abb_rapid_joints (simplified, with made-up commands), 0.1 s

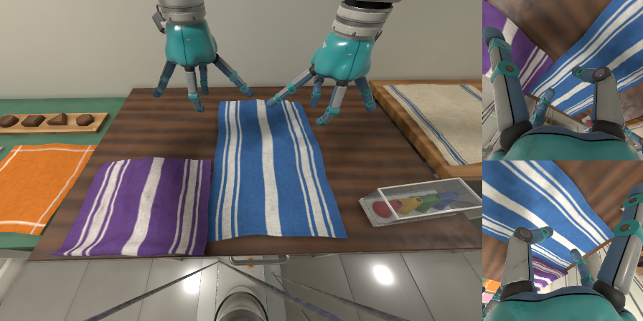R joints 72 44 -86 102 80 -73 -102, 410 -158 1003, -5 1 -100, -100 7 5, 42, tips 0 -28 123, 96 0 108, 0 28 123, -96 0 109. L joints 67 27 -72 87 -107 85 69, 443 75 1011, -2 0 -100, 100 -3 -2, 42, tips 0 28 123, 92 0 112, 0 -28 123, -96 0 108. Torso joints 631. Base. Head -1 56. Camera 148 -1 1214, 56 -1 -83, -1 -100 0
T_ROB_R: MoveAbsJ [71.6,43.8,-86.2,101.8,80.4,-72.6,-102.5], v10, fine, tool0;
T_ROB_R: g_MoveTo 42.1;
T_ROB_R: Set_thumb [0.0,-27.8,123.1];
T_ROB_R: Set_index [96.3,0.0,108.3];
T_ROB_R: Set_middle [0.0,27.6,123.3];
T_ROB_R: Set_ring [-95.7,0.0,109.1];
T_ROB_L: MoveAbsJ [67.0,27.1,-72.4,86.9,-107.2,85.4,69.4], v10, fine, tool0;
T_ROB_L: g_MoveTo 41.9;
T_ROB_L: Set_thumb [0.0,27.6,123.1];
T_ROB_L: Set_index [92.2,0.0,112.1];
T_ROB_L: Set_middle [0.0,-27.7,123.4];
T_ROB_L: Set_ring [-96.2,0.0,108.5];
Set_torso [631.4];
Set_base [0.0,0.0,0.0];
Set_head [-0.7,55.8];

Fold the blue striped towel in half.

T_ROB_R: MoveAbsJ [72.3,47.6,-85.1,99.3,81.9,-72.3,-110.9], v300, fine, tool0;
T_ROB_R: Set_thumb [0.0,-27.4,123.1];
T_ROB_R: Set_index [96.9,0.0,107.9];
T_ROB_R: Set_middle [0.0,27.7,123.3];
T_ROB_R: Set_ring [-96.7,0.0,108.5];
T_ROB_L: MoveAbsJ [68.4,24.8,-72.1,84.1,-107.2,85.6,69.8], v150, fine, tool0;
T_ROB_L: g_MoveTo 42.0;
T_ROB_L: Set_thumb [0.0,27.7,123.1];
T_ROB_L: Set_index [96.1,0.0,108.2];
T_ROB_L: Set_middle [0.0,-27.3,123.4];
T_ROB_L: Set_ring [-96.1,0.0,109.0];
Set_base [0.1,0.0,0.0];
